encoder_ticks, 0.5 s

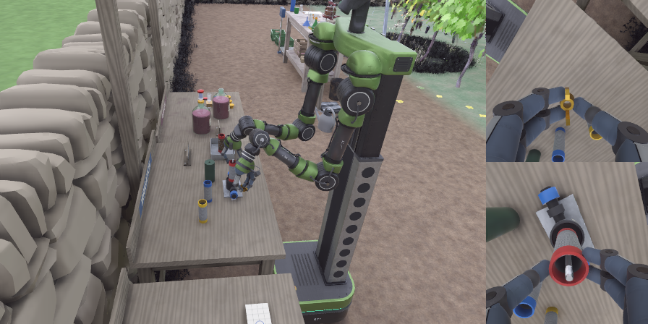R joints -18 0 110 -23 -79 -144, 501 -125 1002, -1 1 -100, -94 33 1, 33, tips 0 -25 145, 12 25 146, -12 25 147. L joints -9 1 125 -26 -94 -147, 482 204 1088, 0 0 -100, 84 54 0, 5, tips 0 14 145, 12 -9 146, -12 -7 145. Torso joints 774. Base. Camera 648 1375 2016, -11 -82 -56, -99 11 4
1840,2051,3305,1787,1154,405,33,0,-25,145,12,25,146,-12,25,147,1943,2063,3466,1758,982,373,5,0,14,145,12,-9,146,-12,-7,145,774,0,0,2048

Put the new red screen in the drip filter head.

1841,2049,3298,1787,1164,408,35,0,-26,145,12,27,146,-12,27,146,1943,2063,3466,1758,982,373,0,0,2,140,12,3,141,-12,-2,143,774,0,0,2048
